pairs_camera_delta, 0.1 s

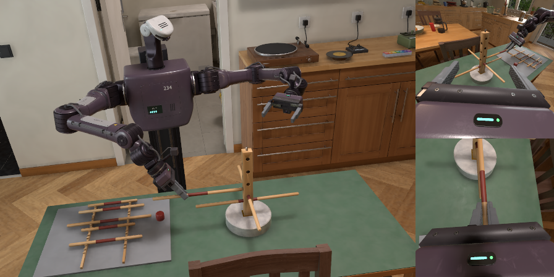R -83 199 1339, 66 70 27, 9 28 -96, 10. L 274 -86 1472, -50 63 -59, -84 -21 50, 110. Base. Camera 1732, -7 -87 -48

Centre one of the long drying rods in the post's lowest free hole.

R: position x=+6 y=-1 z=+0 rotation rx=+0.1 ry=-0.1 rz=+0.0 grip=-10 | base forward=+0 left=+0 turn_left=+0.0
